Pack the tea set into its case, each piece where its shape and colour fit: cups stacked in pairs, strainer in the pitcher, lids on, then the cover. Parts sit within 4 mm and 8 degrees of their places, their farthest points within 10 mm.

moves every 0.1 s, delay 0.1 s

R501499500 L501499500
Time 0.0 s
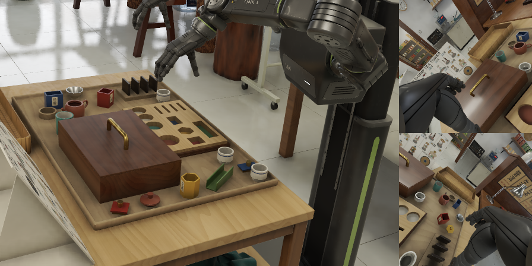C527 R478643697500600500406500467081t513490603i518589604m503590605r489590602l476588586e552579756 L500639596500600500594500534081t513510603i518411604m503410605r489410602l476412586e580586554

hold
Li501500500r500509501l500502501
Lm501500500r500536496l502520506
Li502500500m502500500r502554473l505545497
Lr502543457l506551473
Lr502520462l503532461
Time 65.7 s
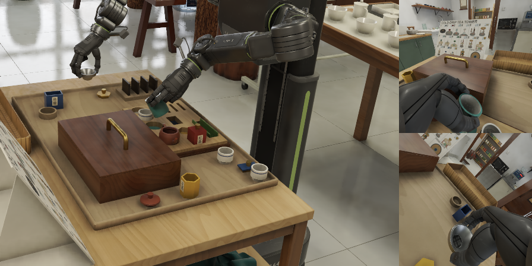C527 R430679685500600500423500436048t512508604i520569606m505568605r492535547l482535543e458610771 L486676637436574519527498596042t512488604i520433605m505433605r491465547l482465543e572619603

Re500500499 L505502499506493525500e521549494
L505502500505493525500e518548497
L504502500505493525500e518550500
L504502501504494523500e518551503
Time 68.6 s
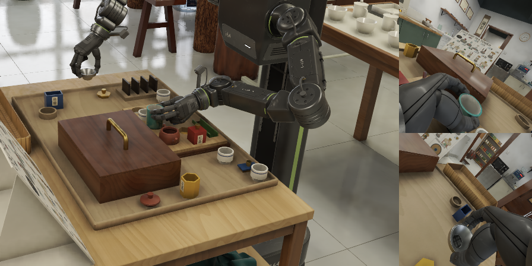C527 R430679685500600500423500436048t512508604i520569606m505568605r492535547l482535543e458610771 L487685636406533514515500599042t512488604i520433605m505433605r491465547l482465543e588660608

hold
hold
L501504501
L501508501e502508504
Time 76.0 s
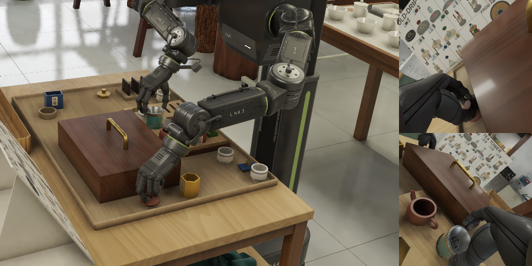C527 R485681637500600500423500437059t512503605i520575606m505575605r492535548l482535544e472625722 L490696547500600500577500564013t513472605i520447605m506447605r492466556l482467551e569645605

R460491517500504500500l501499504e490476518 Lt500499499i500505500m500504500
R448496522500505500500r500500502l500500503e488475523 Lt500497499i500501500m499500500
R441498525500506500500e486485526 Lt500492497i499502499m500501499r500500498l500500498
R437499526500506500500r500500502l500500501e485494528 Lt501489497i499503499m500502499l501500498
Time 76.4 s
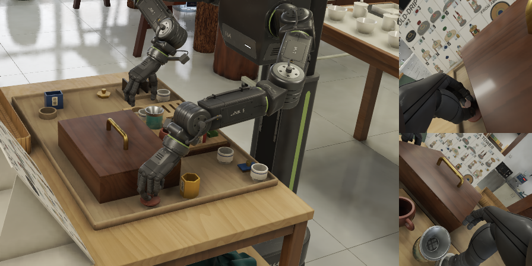C527 R472678642500600500420500440059t512504605i520575606m505575605r492534553l482533548e468618729 L490696547500600500577500564009t513471605i520450606m505449605r492466556l482467550e569645605

R436499526500506500500e485503528 L500499502i499504498r500500497l501500498
R436499526500506500500r500500502e486508527 L500494502l501500498
R436500527500507500500l500500501 L500487501t501492498m500503499r500500498
R436500527500507500500 L501473501r500500498l500500498
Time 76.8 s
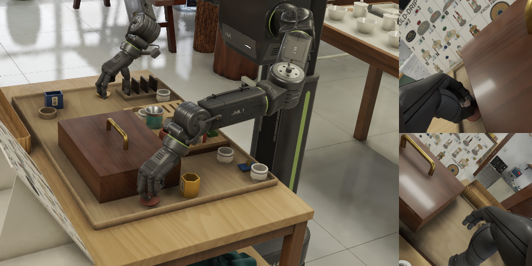C527 R451678649500600500416500445059t512504605i520575606m505575605r492534555l482533549e463619738 L490695547500600500577500564007t513469604i520449605m506449605r492466553l483467548e569644605

R436499528500506501500 L501460502r500500498l500500498
R436499528500506501500 L502450507500501500500
R437499527500506501500 L502447513500503500500r500500498l500500498
R439500526500506501500 L504450525500506500500e517480494
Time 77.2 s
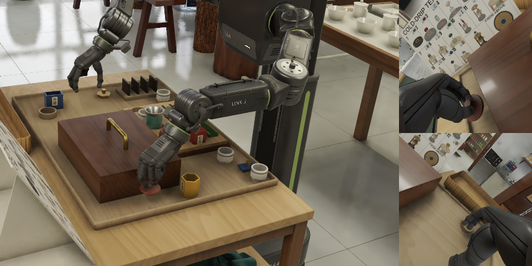C527 R430678656500600500413501451059t512504605i520575606m505575605r492534555l482533550e460622744 L490683547500600500577500564007t513469604i520449605m506449605r492466551l482467546e572639604

R444500524499506501500 L507456537500508500500r500500498l500499498
R454503520499505501500 L509469551500511500500
R466506515 L510481562500513500500
R480510510500502501500 L510491568501515500500m499504498r500499499l500499499
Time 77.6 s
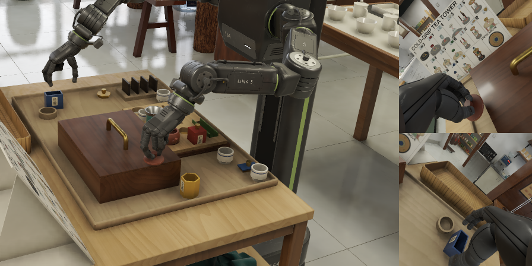C527 R413679663501600500410500457059t512504605i520575606m505575605r492534555l482533550e460625745 L492670559500600499582500557007t513469604i520449605m506449605r492467549l482466544e581635602

R490512505e502507494 L511497571501515500500
R497510503e501504494 L511499572501515500500
L511500572501516500500
L511500572501516500500m500503499r499499499
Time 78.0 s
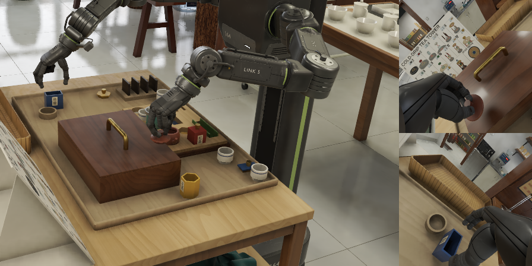C527 R409682664500600500409500458059t512504605i520575606m505575605r492534555l482533550e460626744 L494669581500600499590501543007t513469604i520449605m505450604r492466548l482465543e591635602

L511500571501516499500
L510500569501515499500
L509501565501514499500
L508506555501512500500
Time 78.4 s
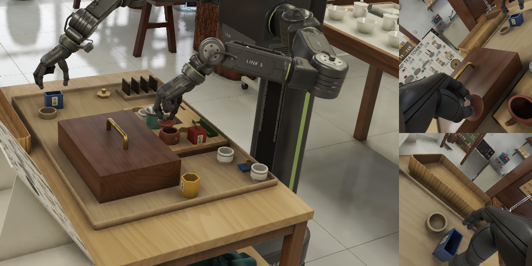C527 R409682664500600500409500458059t512504605i520575606m505575605r492534555l482533550e460626744 L497669602500600499596500527007t513469604i520449605m505450604r491465547l482465543e594635602

L506513543501509500500
L504523528501506500500
L503530515e499506501
L502530507
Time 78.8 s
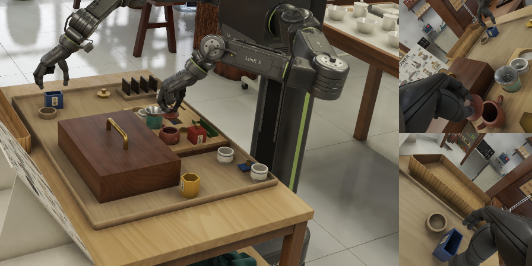C527 R409682664500600500409500458059t512504605i520575606m505575605r492534555l482533550e460626744 L498674615500600499598500518007t513469604i520449605m505450604r491465547l482465543e595637603

L501523503
L501514502
hold
hold
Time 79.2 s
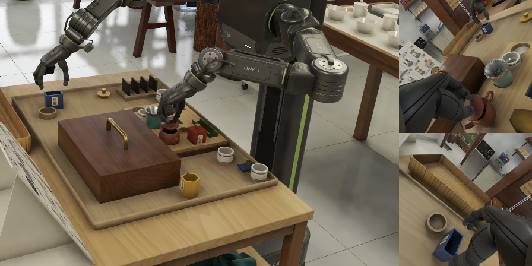C527 R409682664500600500409500458059t512504605i520575606m505575605r492534555l482533550e460626744 L498681616500600500599500517007t513469604i520449605m505450604r491465547l482465543e595638603

hold
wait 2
L501500501
L501501501t500493498r500499500
L501502501
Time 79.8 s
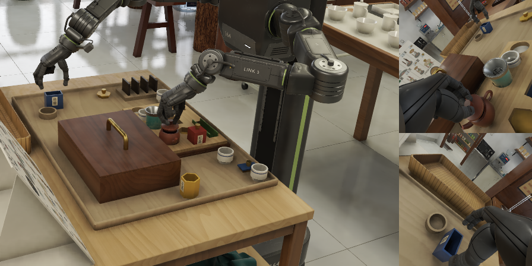C527 R409682664500600500409500458059t512504605i520575606m505575605r492534555l482533550e460626744 L499682616500600500599500517007t513469604i520449605m505450604r491465547l482465543e595638603

L500504501
L500504501
L500503501
hold
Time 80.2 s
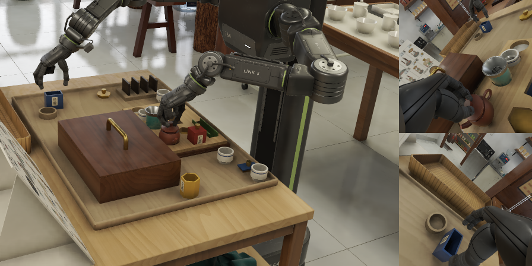C527 R409682664500600500409500458059t512504605i520575606m505575605r492534555l482533550e460626744 L499683616500600500599500517007t512469604i520449605m505450604r491464547l482465543e595638603

hold
hold
R501507500 L501502501t500491497i499505499
R501515500 L501504502m500504499
R502521500 Lt500497499i500502499m500501499
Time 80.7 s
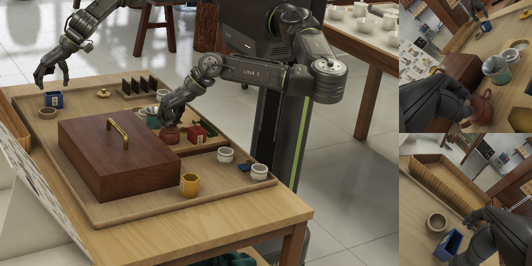C527 R409684664500600500409500458059t512504605i520575606m505575605r492534555l482533550e460627743 L499684616500600500599500517007t512469604i520449605m505450605r491464547l482465543e595639603

R501522501 L500500501t500501500i500499500m500499500
R501518502 L500498501t500502500i500498500m500498500
R500512501t500503500i499498500m500497500 L500497501i500497500m500498500
R501507501t500508500i499493500m500492500 L500493501t501502500i500497500m500497500
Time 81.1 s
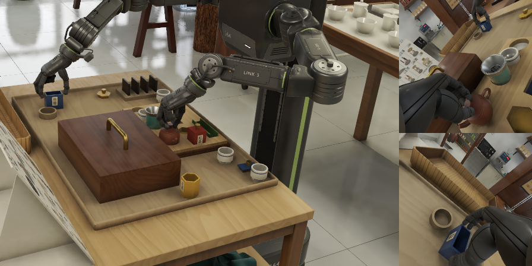C527 R409691664500600500409500458058t512504605i520575606m505574605r492534555l482533550e461631742 L499684616500600500599500517011t512471605i520447605m505448605r491464547l482465543e595639603

R501504501t500511500i500489500m500489500 L501487500m500498500
Rt501504500i500499500m500498500 L502483494500499500500t500509500i500493500m500493500r500501502l500501502
Rt501510499i500498500m500497499r500500498l500500498 L504482487500498500500t500514500i500488500m500487501r500501503l500501505
Rt501517498i499495499m500494498 L507486473500496500500t500518500i500484500m500484501r500503504l500501504
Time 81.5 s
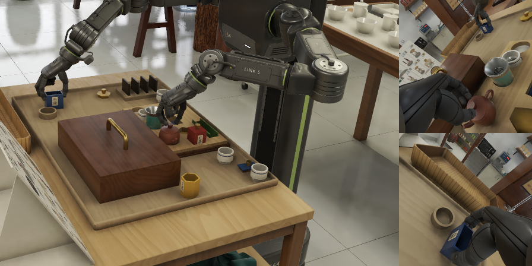C527 R409692664500600500409500458047t513510605i520570606m505569606r492534555l482533550e461632742 L499680614500600500598500518026t512479605i520440605m505440605r492465549l482466545e596637603

Rt501517498i499492499m500492498r500500497l501500498 L510492460500494500500i500489500m500489500r500501505l500500502
Rt501518497i499490499m500489498l501501498 L512496448500492500500i500495500m500495500l500500501
R501498502r500500498 L514499440500491500500r500499503l500500501
R501493502t501519497r500500498l500500498 L515499436500490500500r500500502
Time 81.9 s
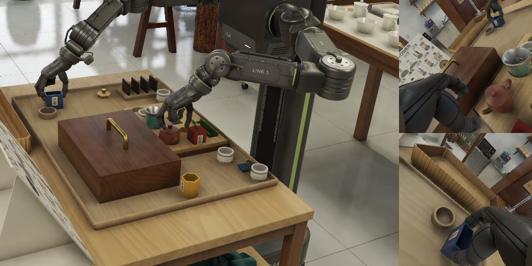C527 R409692664500600500409500458045t513511604i520569605m506569605r492534552l482534547e461632742 L503678600500600501597500525049t512491605i520429605m505429605r492466554l481467548e601635603

R502485501500499500500r500500498l500500498 L515499434499490500500l501500501
R509471499500495500500 L516499434499489500500l501500501
R519459497500490500500r500500498l500500498 L516499435499490500500l500500501
R531451495499484500500e495471517 L515499438499490500500l500500501
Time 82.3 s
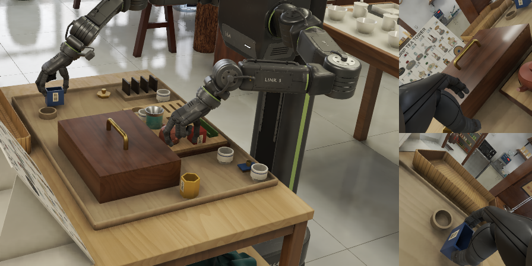C527 R411685663500600500411500454045t513511605i520569605m506568605r492534550l482534545e460628744 L508678578500600501593500536050t512492605i520429605m505429605r492466555l482467549e603635604

R541449493499479499500 L514499442499491500500
R547457492500476499500r500501499l500501499 L511502453499492500500
R551468492500474499500 L509506465499494500500
R552481491500474499500 L505511480
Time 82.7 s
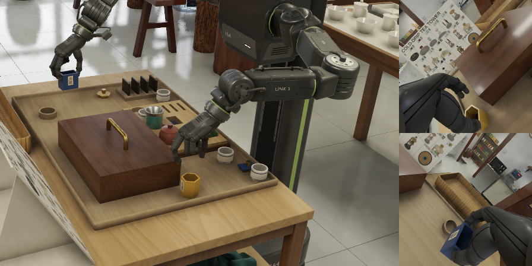C527 R425671661500600500425500434045t513511605i520569605m506568605r492534548l482535543e458619751 L512679562500600501590500544050t512492605i520429605m505429605r492466555l482467549e601635603

R552490491500474500500 L502512490
R552496491500473500500r499501499 L501509497
R551498491500473500500e500498503
R551499491500473499500 L501501501e498497499
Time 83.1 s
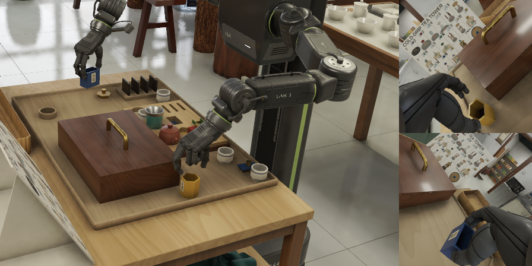C527 R441668658499600500447500415045t513511605i520569605m506568605r492535547l482535543e458618754 L513683559500600500589500545050t512492605i520429605m505429605r492466555l482467549e600636603

R552499491500473499500
R552500490500473499500
R552500490500473499500
R552500490500474499500
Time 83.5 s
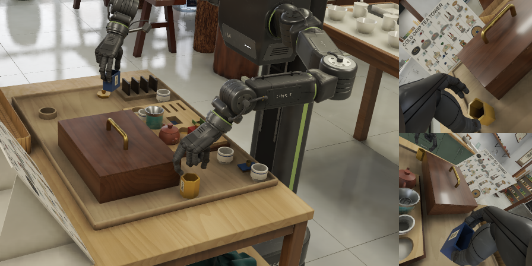C527 R457668655499600500474500403045t513511605i520569605m506568605r491535547l482535543e458618753 L513683559500600500589500545050t512492605i520429605m505429605r492466555l482467549e600635603

R551499491500474499500
R551499491499474499500
R551499491499474499500
R551499491499474500500e504505482
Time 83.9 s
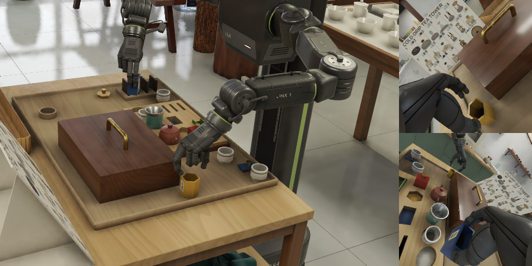C527 R474668652500600500503500400045t513511605i520569605m506568605r491535547l482535543e459620749 L513683559500600500589500545050t512492605i520429605m505429605r492466555l482467549e600635603

R551500491500474500500e505505480
R551500491500473500500e507504476
R550502491500474500500e508508474
R546510492500476499500
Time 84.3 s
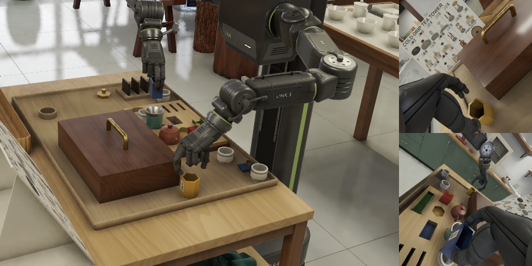C527 R490669649500600500531500405045t513511605i520569605m506568605r491535547l482535543e461622743 L513683559500600500589500545050t512492605i520429605m505429605r492466555l482467549e600635603

R540519493500480499500
R528530496500486499500
R516536498
R507533500499496500500
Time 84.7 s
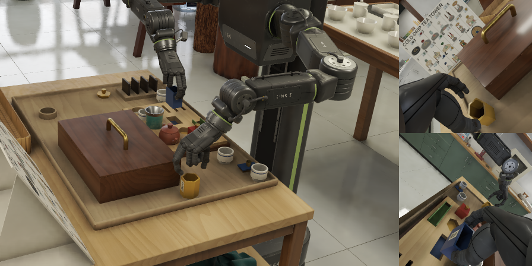C527 R500677647500600500548500412045t513511605i520569605m506568605r491535547l482535543e463628737 L513683559500600500589500545050t512492605i520429605m505429605r492466555l482467549e600636603

R503526501
R501515502
hold
hold
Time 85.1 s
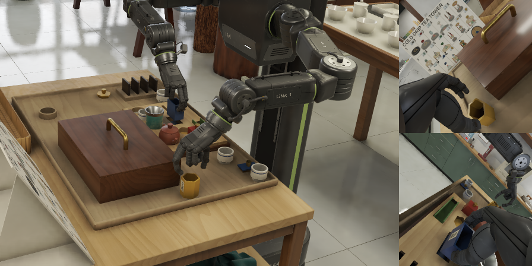C527 R501683647500600500550500413045t513511605i520569605m506568605r491535547l482535543e463632737 L513683559500600500589500545050t512492605i520429605m505429605r492466555l482467549e600636603

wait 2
R500502501
R500504501
R500506501t500519497i500491499m499490498r500501499
R501506501
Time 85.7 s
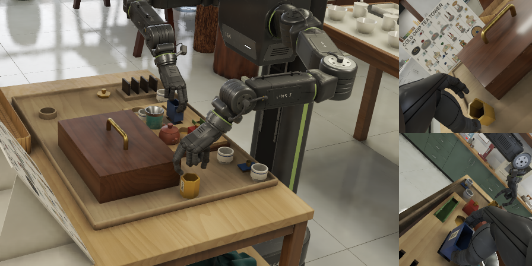C527 R501684647500600500550500413045t513511605i520569605m506568605r491535547l482535543e463633737 L513683559500600500589500545050t512492605i520429605m505429605r492466555l482467549e600636603

R501506502
R501506502
hold
hold
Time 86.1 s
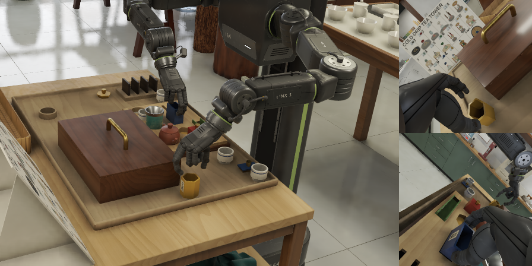C527 R501687647500600500550500413045t512511604i520568605m505568605r491536547l482535543e463634737 L513683559500600500589500545050t512492605i520429605m505429605r492466555l482467549e600636603

hold
hold
R500504501e501499498 L500506502
R500508501 L500514502
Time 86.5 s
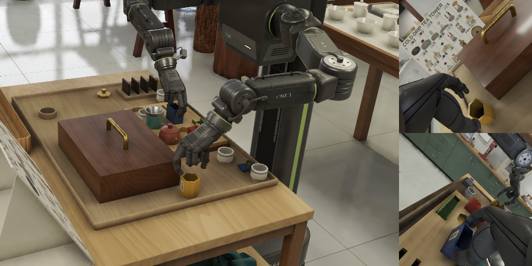C527 R501687647500600500550500413045t512511604i520568605m505568605r491536547l482535543e463634737 L513683559500600500589500545050t512492605i520429605m505429605r492466555l482467549e600636603

R500509501 L500521502
R501508501t501514498i500493500m500492499 L500522501
Rt500505500i500498500m500497500 L501518501
R501501502t500499500i500501500m500501500 L501511501t500497500i500503500m500503500l500501501
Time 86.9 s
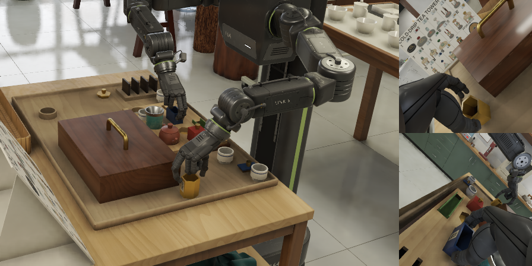C527 R501690647500600500550500413046t512511604i520569606m505569606r491536547l482535543e463635736 L513690559500600500589500545050t512492605i520429605m505429605r492466555l482467549e599637603

R500499502t500499500i500501500m500501500 L501506502t500492500i500509500m500508500
R500497502t500498500i500502500m500502500 L500503501t500495500i500506500m501506500
R500493501t500498500i500502500m500502500 Lt500494499m500503499l501500499
R499486502500501500500t500497500i500503500m500503500 Lt501488498i499505499m500505498r500500498l501500498
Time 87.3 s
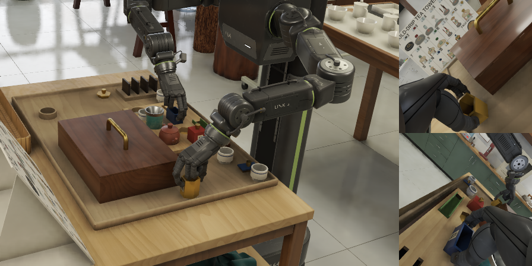C527 R501690647500600500550500413050t512508605i520571605m505571606r491536547l482535543e463635736 L513692559500600500589500545038t512487605i520436605m505436605r492466555l482468550e599638603

R494475506500502500500t500497500r500500501l500500501 Lt501481497i499508499m500508498
R487467512500503500500t501498500r500497503l500499503 Lt501483497r500500497l501500498
R476468521500505500500r500498505 Lt501483496i499510498m500509498l501500498
R466476530500507500500r500499503l501498504 L500498502m500510498r500500498
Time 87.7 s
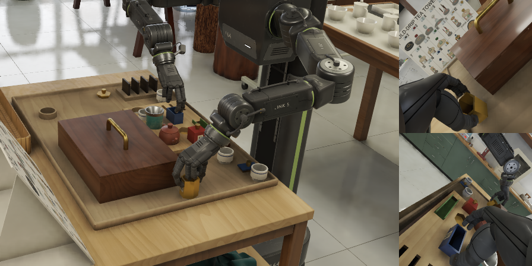C527 R497681650500600500547500412055t512506605i520573606m505573606r492534550l482534545e461630740 L513692559500600500589500545035t513484604i520436605m505436605r492466552l483467547e599638603

R457486537500510500500r500500502l500500503e486492545 L500493502r500500498l500500498
R450494542500511500500t500503500i500498500m500497500r500500505l501499504e488495549 L500485502r500500498l500500498
R447498545501512500500t500508500i500492500m500491500r500500504e490497551 L501471502
R446500546501512500500t500512500i500489500m500488500e493500551 L501458503r500500498l500499498
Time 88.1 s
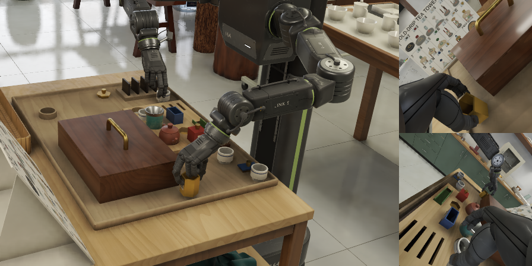C527 R482678661500600499537499407049t512508605i520570606m505570606r492534555l482533550e457628756 L513688559500600500589500545035t512485604i520437605m506437605r492467550l483467545e600637603

R446500547501512500500t500511500i500488500m500488500e496501551 L501450508500502500500
R446499546500512500500t500509500i500495500m500494500e499501549 L500446516500506500500
R446499546500512500500t500503500i500495500m500496500e501501546 L499450532500512500500
R447500546500512500500t500499500i499498500e503501543 L499459546500518500500r500499499l500499499
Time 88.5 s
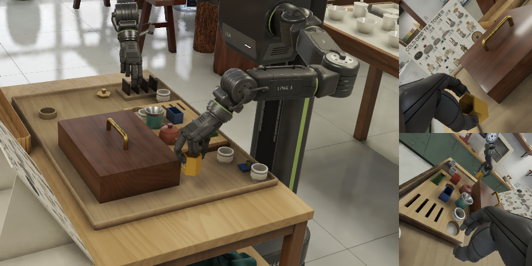C527 R464678675500600499524499403027t513520605i520560606m505559606r492534555l482533550e456629772 L512672563500600500592500540035t512485604i520437605m506437605r492467549l482466544e602633603

R449504544501511500500t500505499i499495499m500496499r500500499l500500499 L500473558500522500500
R452508541501510501500t500502500i500499500m500499500r500500501 L499485564500525500500
R460517534501509501500 L499493567500526500500
R470525527500507501500r500500501 L499498568501527500500r499499499l500499500
